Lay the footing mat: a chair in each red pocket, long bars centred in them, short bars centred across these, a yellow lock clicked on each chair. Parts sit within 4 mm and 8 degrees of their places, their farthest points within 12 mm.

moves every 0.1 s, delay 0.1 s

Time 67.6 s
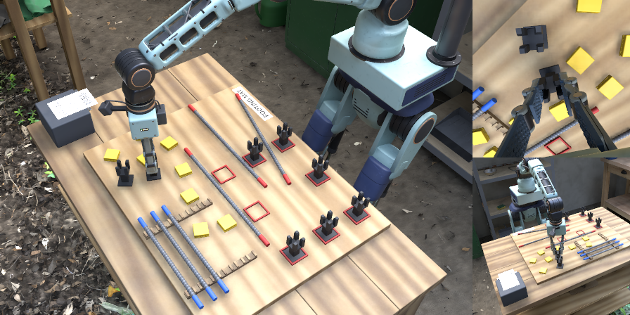C547 R450742469501600500480500598027e520643512

R517485500500496500500
R532483500500493500500
R544487500500489500500
R550494500500486500500e524462511
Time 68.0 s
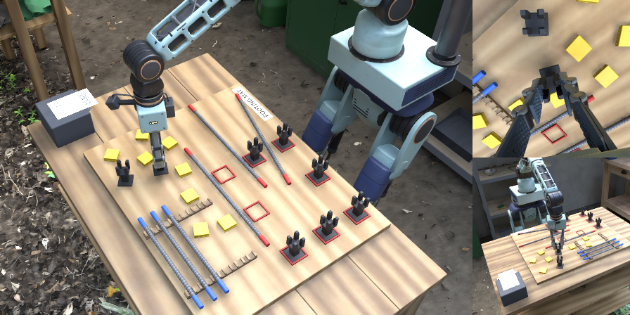C547 R457737469500600500474500597027e525633514

R550500501500485499500
R548501501500485499500
R543502500501487499500
R535502500501490499500
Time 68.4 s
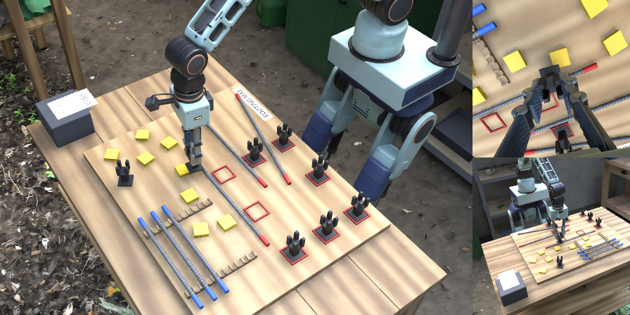C547 R478735470499600499453501588027e535618518

R528502500500492499500
R523501500500494499500
R515500500
R509500500
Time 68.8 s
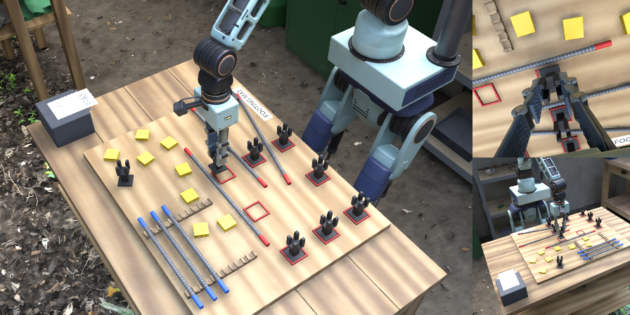C547 R491736470500600500443500582027e541612519

R504500500
hold
hold
hold
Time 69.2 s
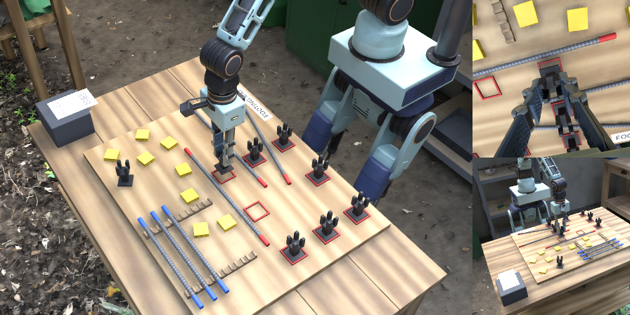C547 R494736470500600500442500582027e542611519

R499507500
R499514500
R499515500
R500511500
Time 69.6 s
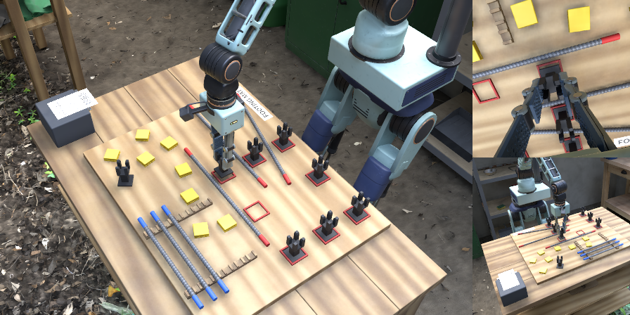C547 R494740470500600500442500582027e541613518

R501508500
R500505500
R500502500
hold
